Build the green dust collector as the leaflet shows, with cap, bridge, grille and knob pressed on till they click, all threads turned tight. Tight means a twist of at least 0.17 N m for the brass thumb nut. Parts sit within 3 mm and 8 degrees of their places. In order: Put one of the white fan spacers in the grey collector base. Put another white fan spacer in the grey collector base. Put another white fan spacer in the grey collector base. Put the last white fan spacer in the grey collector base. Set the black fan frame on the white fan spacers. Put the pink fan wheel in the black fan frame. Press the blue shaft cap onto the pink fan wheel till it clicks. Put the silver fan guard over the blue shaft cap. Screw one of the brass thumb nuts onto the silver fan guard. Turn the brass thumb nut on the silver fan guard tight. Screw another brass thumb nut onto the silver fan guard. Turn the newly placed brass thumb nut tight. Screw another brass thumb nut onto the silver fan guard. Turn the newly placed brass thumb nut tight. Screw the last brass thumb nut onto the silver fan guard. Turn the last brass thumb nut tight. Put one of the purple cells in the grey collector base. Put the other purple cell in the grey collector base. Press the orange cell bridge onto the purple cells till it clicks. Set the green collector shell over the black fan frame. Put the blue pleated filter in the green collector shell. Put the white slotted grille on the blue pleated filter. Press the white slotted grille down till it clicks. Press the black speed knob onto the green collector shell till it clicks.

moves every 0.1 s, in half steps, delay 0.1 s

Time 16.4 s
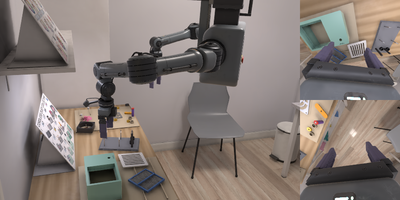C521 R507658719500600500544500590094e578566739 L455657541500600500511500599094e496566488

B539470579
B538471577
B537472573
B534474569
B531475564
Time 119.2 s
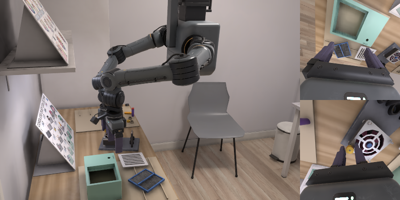C521 R443694614499600500576501435030e450596681 L468657512500600500458500591094e533566488

R502500499500392500500
R500498500500392500500e490466489
R500498500500390500500
R500500500500390500500
R500500500500390500500
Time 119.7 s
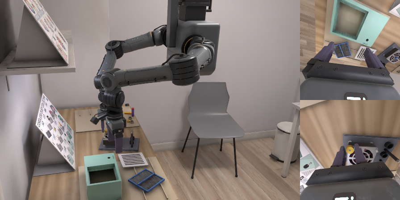C521 R443694615500600499590501543030e448586678 L468657512500600500459500591094e533566488

R500500500500392500500e494464480
R499500498500392500500
R500500500500392500500
R500498500500390500500
R500500500500390500500e500488491
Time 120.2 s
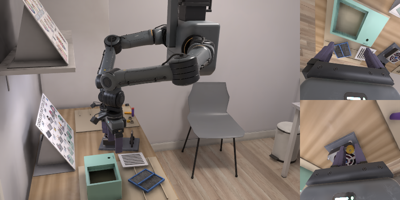C521 R443694615500600500508500600030e447577672 L468657512500600500458500591094e533566488

R500500500500390500500e500500496
R500500500500392500500e501500502
R500500500500392500500
R500500500500390500500
R500500500500390500500e500490491
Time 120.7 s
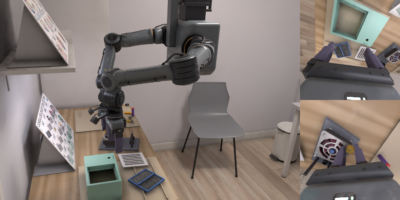C521 R443694615500600500424500565030e447576671 L468657512500600500459500591094e533565488

R500500500500390500500e500502500
R501500502500392500500e500500500
R498498501500392500500e500496500
R500500500500390500500e500500500
R500500500500390500500
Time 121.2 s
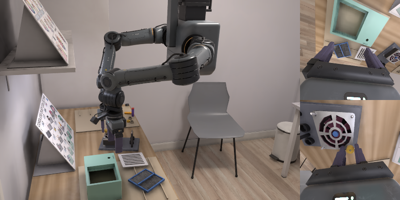C521 R443694615500600500405500468030e447574670 L468657512500600500458500591094e533566488

R500500500500392500500
R499500498500398500487
R500500500500434500500
R500500500502472499500
hold
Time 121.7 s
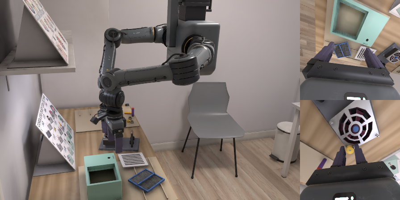C521 R443694614500600500468500405030e448569665 L468657512500600500458500591094e533566488

hold
R500500500500500500491
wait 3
R500500500500546500500
R500500500500594500500
R500500500500608500500e495544538
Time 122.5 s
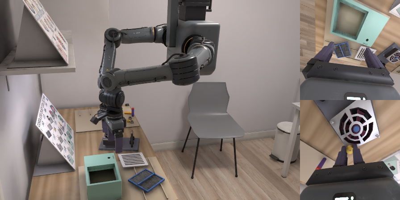C521 R442694615500600501458501409022e448570665 L468657512500600500458500591094e533566488

R500500500500608500500e498556544
R500500500500610500500
R500500500500610500500
R500500500500610500500
R500500500500610500500
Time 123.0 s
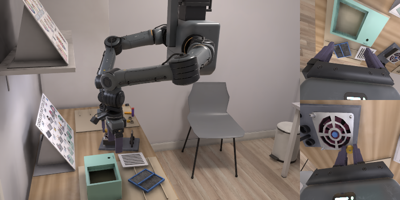C521 R443694615501600501400501491022e447582675 L468657512500600500458500591094e533565488

R500500500500610500500
R499500498500608500500
R499500498500608500500e504520512
R499500498500610500500
R499500498500610500500
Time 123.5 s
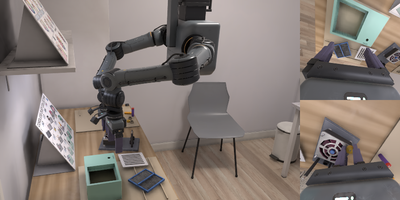C521 R443694615501600500442501581022e449591679 L468658512500600500459500591094e533566488

R499500498501608502500
R499500498500608500500
R499500498500610500500
R499500498500610500500e505512502
R499500498500610500500e499494498
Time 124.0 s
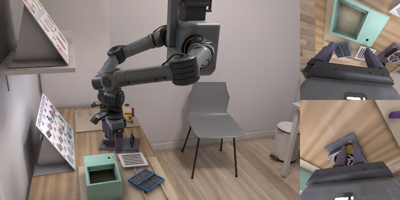C521 R443694615500600499551500586022e451599683 L468657512500600500458500591094e533566488

R499498498500610500500e499496498
R499498498500610500500e499498498
R499498498500608500500e498496496
R499498498500608500500e499500498
R499498498500610500500e499500498
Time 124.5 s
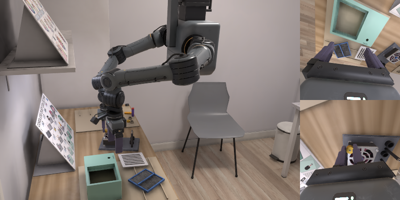C521 R443694615500600500600500500022e451598682 L468658512500600500459500591094e533566488

R499498498500610500500e501502497
R499498498500610500500e499496498
R499498498500610500500
R499498498500610500500e507516501
R499498498500602500510
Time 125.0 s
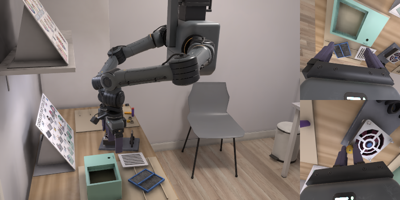C521 R443694615500600500559500419022e452599682 L468657512500600500458500591094e533566488

R499498498500566500509
R499498498500528500500
hold
hold
hold
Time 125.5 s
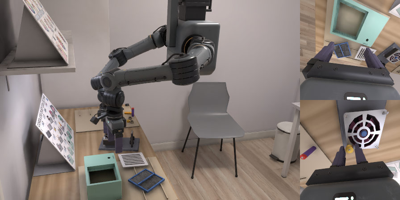C521 R442693614500600500510500401032e453602683 L468657512500600500458500591094e533565488

hold
hold
R501500502500454500500
R500500500500408500500e488476495
R500500500500392500500
R500500500500390500500
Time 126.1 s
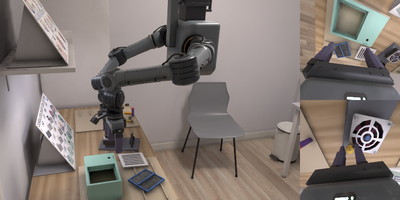C521 R443694615500600500543500410031e452600682 L468657512500600500459500591094e533566488

R500500500500390500500e489470492
R500500500500392500500
R499498498500392500500
R502500499500390500500
R500500500500390500500e491466487
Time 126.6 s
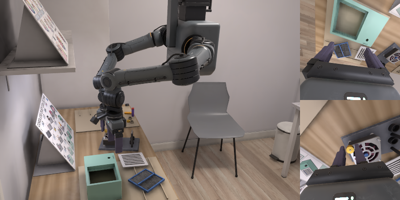C521 R442694614500600500600500503031e449591680 L468657512500600500458500591094e533566488

R500500500500390500500
R500498500500392500500
R502500499500392500500e495466482
R500500500500390500500
R498500501500390500500
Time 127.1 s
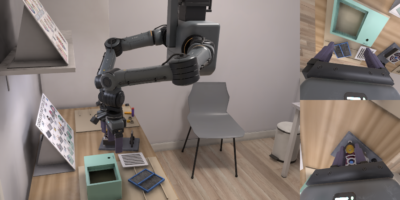C521 R443694614500600499548500588031e447581675 L468657512500600500458500591094e533565488

R500500500500390500500
R500498500500390500500e499482485
R500498500500392500500e500496500
R501500502500392500500e500498500
R501502502500390500500e500494496
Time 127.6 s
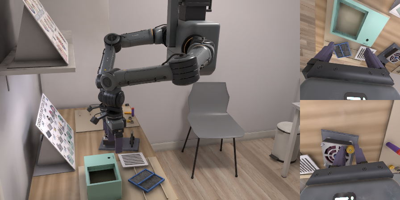C521 R443693614501600500457500590031e447578672 L468657512500600500459500591094e533566488

R500500500500390500500
R500498500500392500500e501482488
R499498498500392500500e501494493
R500502500500390500500e501496497
R501502502500390500500e500500500
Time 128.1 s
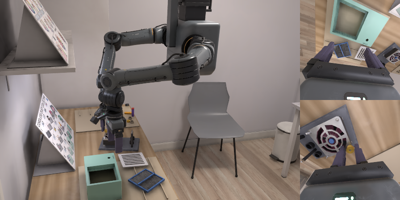C521 R443693614500600500400500509031e447575670 L468657512500600500458500591094e533565488

R498500501500390500500e500500500
R498500501500390500500e500496496
R500498500500392500500
R500498500500398500488
R499500498500434500500
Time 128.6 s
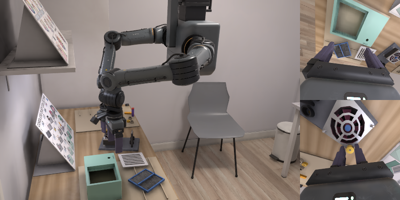C521 R443694615500600501443500418031e447573668 L468657512500600500459500591094e533566488

R500500500500472500500
hold
R500500500
hold
hold
R500500500500500500493
R500500500500500500504
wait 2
R500500500500546500500
